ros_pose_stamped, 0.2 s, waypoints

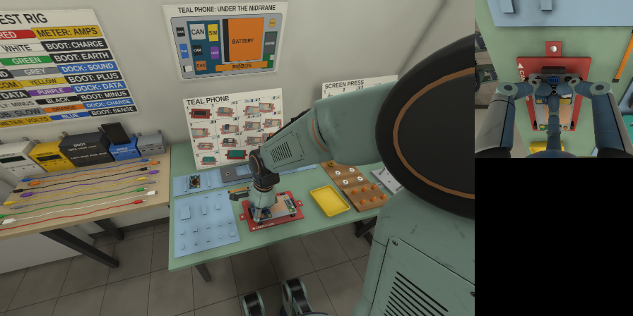R 335 43 827, -1 0 -100, 86 -50 -1, 10, tips 0 -13 133, 12 6 133, -11 6 133. Base. Head -14 46. Camera 63 190 1396, 68 -17 -72, -25 -97 0
pose: {position: {x: 0.3346, y: 0.0429, z: 0.8268}, orientation: {x: -0.867, y: -0.499, z: 0.003, w: 0.002}}
gripper: {position: 0.0102}
thumb: {thumb_x: 0.0000, thumb_y: -0.0130, thumb_z: 0.1328}
index: {index_x: 0.0122, index_y: 0.0062, index_z: 0.1329}
middle: {middle_x: -0.0109, middle_y: 0.0063, middle_z: 0.1331}
base: {forward: 0.0000, left: 0.0000, turn_left: 0.000}
head: {pan: -0.248, tilt: 0.798}

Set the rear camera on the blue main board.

pose: {position: {x: 0.3345, y: 0.0426, z: 0.8250}, orientation: {x: -0.867, y: -0.499, z: 0.004, w: 0.002}}
gripper: {position: 0.0000}
thumb: {thumb_x: 0.0000, thumb_y: -0.0066, thumb_z: 0.1276}
index: {index_x: 0.0020, index_y: 0.0015, index_z: 0.1251}
middle: {middle_x: -0.0020, middle_y: 0.0012, middle_z: 0.1261}
base: {forward: -0.0001, left: 0.0000, turn_left: 0.000}
head: {pan: -0.249, tilt: 0.798}
